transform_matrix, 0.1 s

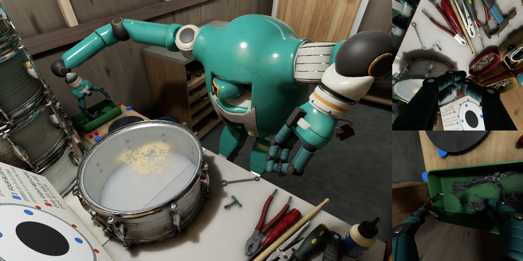R 379 -615 828, -34 -1 -94, 94 2 -34, 112, tips 0 -64 146, 12 64 147, -12 65 147. L 411 290 1028, 31 -26 -91, 74 67 6, 0, tips 0 -1 139, 12 7 141, -12 1 145. Base. Camera 718 377 1378, -55 -54 -64, -65 75 -7
right matrix: -0.020 0.940 -0.342 0.379 1.000 0.020 -0.006 -0.615 0.001 -0.342 -0.940 0.828; gripper: 0.112; thumb: 0.000 -0.064 0.146; index: 0.012 0.064 0.147; middle: -0.012 0.065 0.147
left matrix: -0.597 0.738 0.313 0.411 0.694 0.671 -0.259 0.290 -0.401 0.062 -0.914 1.028; gripper: 0.000; thumb: 0.000 -0.001 0.139; index: 0.012 0.007 0.141; middle: -0.012 0.001 0.145
base: 0.000 0.000 0.000

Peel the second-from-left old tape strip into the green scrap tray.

right matrix: -0.003 0.958 -0.286 0.379 1.000 0.003 -0.001 -0.615 0.000 -0.286 -0.958 0.832; gripper: 0.104; thumb: 0.000 -0.059 0.146; index: 0.012 0.059 0.147; middle: -0.012 0.061 0.147
left matrix: -0.598 0.738 0.312 0.411 0.694 0.671 -0.259 0.290 -0.401 0.062 -0.914 1.028; thumb: 0.000 0.007 0.142; index: 0.012 -0.006 0.147; middle: -0.012 -0.007 0.148
